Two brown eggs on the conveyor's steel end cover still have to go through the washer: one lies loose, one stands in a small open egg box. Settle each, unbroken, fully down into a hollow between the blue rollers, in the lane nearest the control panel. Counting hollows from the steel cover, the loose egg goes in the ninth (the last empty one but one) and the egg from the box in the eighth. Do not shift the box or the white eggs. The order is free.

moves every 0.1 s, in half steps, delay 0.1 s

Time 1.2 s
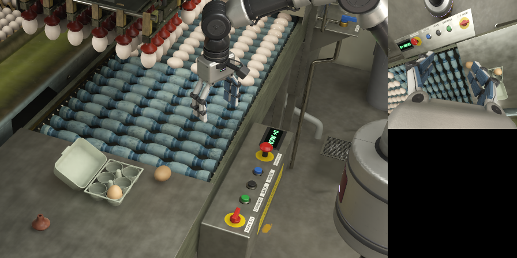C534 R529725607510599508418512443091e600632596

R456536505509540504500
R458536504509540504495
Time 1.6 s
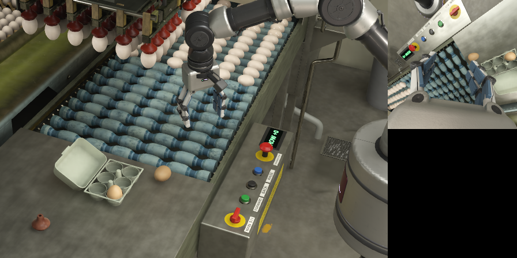C534 R521732608510599512406514468083e592640596

R459538506510540506500
R459540506510540506495
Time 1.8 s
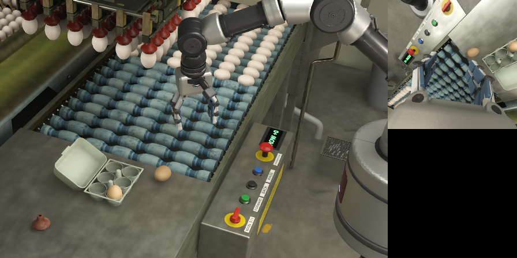C534 R517735608510598514403513482079e588645595

R461542505511540507500
R463546503511540507496
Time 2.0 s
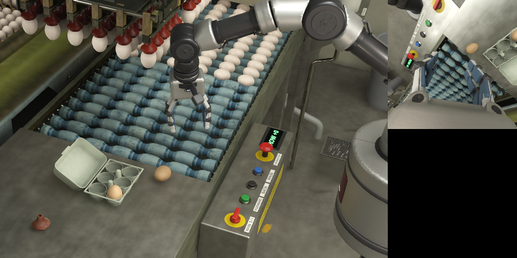C534 R513739609511598516401512496075e584650595

R465546504511540507500
R467550503510540508500
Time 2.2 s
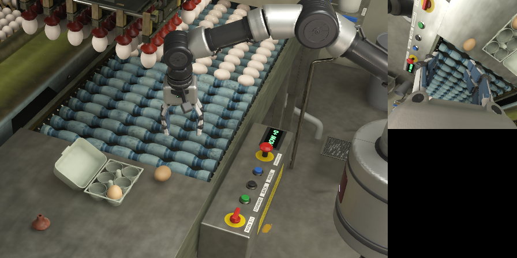C534 R510744609511598518401509510072e581656595

R469556502510540508500
R473562502511538507497
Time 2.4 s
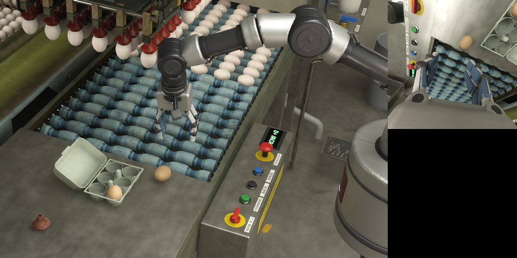C534 R507749609511597520403506523072e578662594

R479568503511538507500
R481574504510536506500
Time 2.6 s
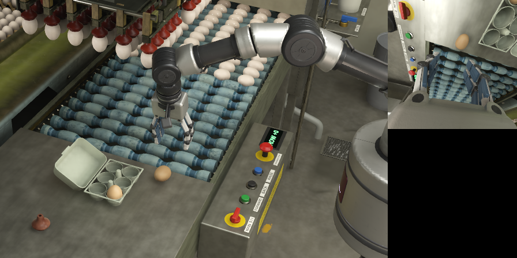C534 R505755609512597522407503536069e575668593

R486570504508528505500
R488560500
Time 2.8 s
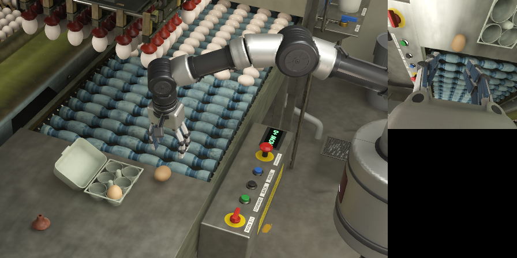C534 R503762610513596524411501546069e573676593

R493536500
R496518500
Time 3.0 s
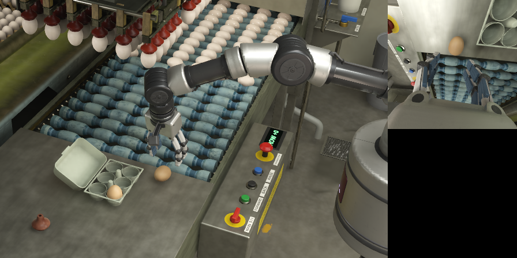C534 R502767610513596524412500547069e572680593

R498504501500500500500
hold
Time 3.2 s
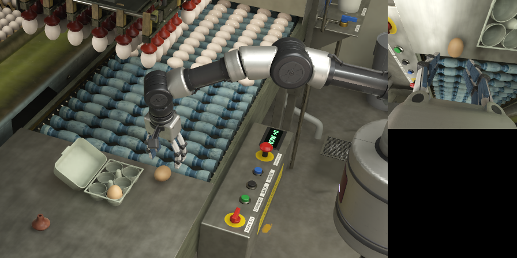C534 R502767610513596524412500547069e572680593

hold
hold
hold
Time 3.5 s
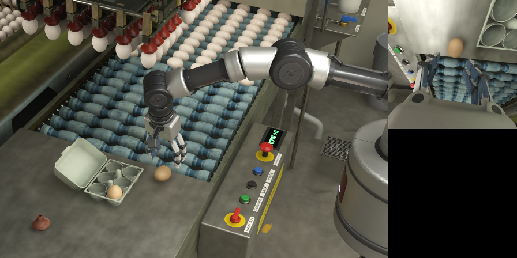C534 R502767610513596524412500547069e572680593

R499514498
R497530495500500500490
R497542495
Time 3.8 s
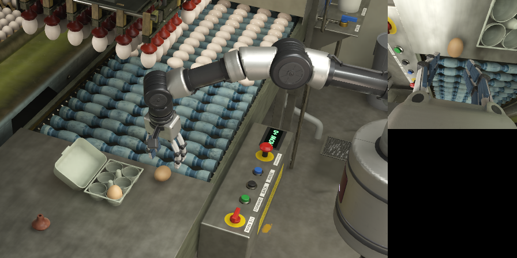C534 R502769610513596524412500547069e571682593

R498542497500500500488
R499532498
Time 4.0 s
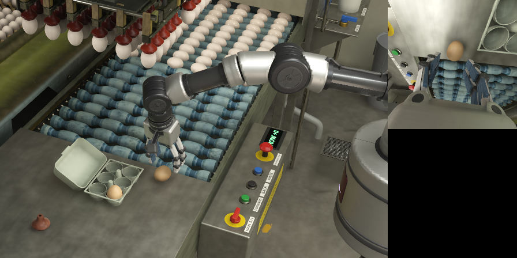C534 R501773609513596524412500547059e571686593

R500522500
hold
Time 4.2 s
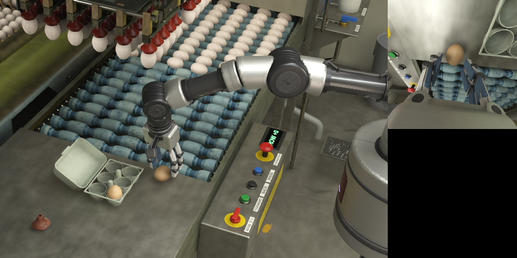C534 R502776609513596524412500547056e571687593

hold
hold
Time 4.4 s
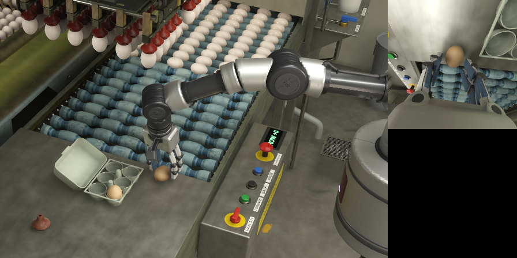C534 R502777609513596524412500547056e571688593

R500500500500500500486
hold
hold
